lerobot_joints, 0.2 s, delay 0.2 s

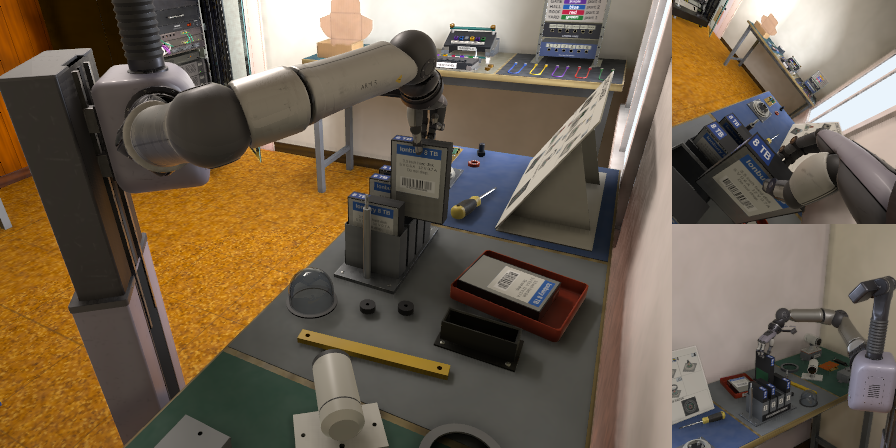R joints 137 66 53 101 -53 -54 -26, 502 -187 255, 6 10 -99, 63 77 11, 20, tips 13 23 104, 19 55 105, 6 55 105, -8 36 47. Torso joints 781. Base. Camera 217 -936 554, 15 85 -50, 98 -19 -3
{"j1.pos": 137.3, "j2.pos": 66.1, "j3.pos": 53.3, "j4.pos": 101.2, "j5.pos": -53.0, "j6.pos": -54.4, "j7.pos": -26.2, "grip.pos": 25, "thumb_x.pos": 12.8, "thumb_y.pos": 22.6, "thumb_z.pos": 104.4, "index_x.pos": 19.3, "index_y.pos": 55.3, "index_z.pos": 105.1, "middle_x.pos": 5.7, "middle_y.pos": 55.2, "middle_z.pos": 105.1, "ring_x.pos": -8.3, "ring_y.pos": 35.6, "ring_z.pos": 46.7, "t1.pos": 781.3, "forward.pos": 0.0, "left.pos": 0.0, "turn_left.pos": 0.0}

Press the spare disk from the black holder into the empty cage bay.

{"j1.pos": 144.1, "j2.pos": 69.7, "j3.pos": 51.1, "j4.pos": 115.4, "j5.pos": -59.3, "j6.pos": -52.3, "j7.pos": -13.5, "grip.pos": 7, "thumb_x.pos": 16.8, "thumb_y.pos": 56.2, "thumb_z.pos": 89.3, "index_x.pos": 18.0, "index_y.pos": 38.6, "index_z.pos": 99.1, "middle_x.pos": 3.9, "middle_y.pos": 38.6, "middle_z.pos": 98.0, "ring_x.pos": -8.3, "ring_y.pos": 35.7, "ring_z.pos": 46.6, "t1.pos": 781.4, "forward.pos": -0.2, "left.pos": 0.1, "turn_left.pos": 0.0}
